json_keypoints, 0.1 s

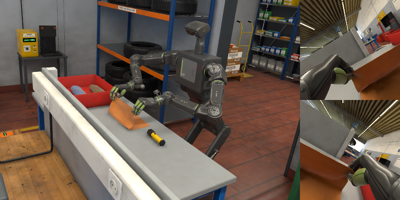R 590 -144 951, 63 17 -76, 77 0 64, 0, tips 16 45 122, 22 56 125, 4 55 123, -12 52 122, -28 54 109. L 583 115 963, 62 -18 -77, -78 1 -63, 0, tips 15 -43 124, 23 -53 126, 3 -50 125, -12 -47 122, -28 -49 109. Base. Camera 1434 1518 1670, -53 -77 -36, -84 54 8
{"right": {"points": [514.9, -164.4, 1042.1, 582.6, -143.5, 944.7, 598.0, -143.5, 957.5], "thumb": [15.6, 45.2, 121.9], "index": [22.5, 56.4, 125.1], "middle": [3.5, 54.9, 123.4], "ring": [-12.5, 52.4, 121.7], "little": [-27.6, 54.1, 109.2]}, "left": {"points": [508.7, 137.3, 1055.2, 575.1, 115.6, 957.0, 590.6, 115.4, 969.6], "thumb": [15.1, -43.4, 124.4], "index": [22.9, -52.6, 126.4], "middle": [3.4, -49.8, 124.8], "ring": [-12.5, -47.5, 122.0], "little": [-27.8, -49.3, 109.1]}, "base": [0.0, 0.0, 0.000]}

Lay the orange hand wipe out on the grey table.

{"right": {"points": [501.0, -164.8, 1030.9, 570.2, -143.9, 934.6, 585.4, -143.9, 947.6], "thumb": [17.9, 64.8, 111.8], "index": [20.4, 42.0, 119.1], "middle": [4.0, 51.8, 121.7], "ring": [-12.5, 53.1, 121.7]}, "left": {"points": [493.6, 136.8, 1041.8, 561.7, 114.9, 945.0, 577.1, 114.7, 957.9], "thumb": [18.4, -71.9, 110.3], "index": [19.7, -34.2, 118.1], "middle": [4.9, -42.1, 120.7], "ring": [-12.5, -47.4, 122.0]}, "base": [0.0, 0.1, 0.000]}
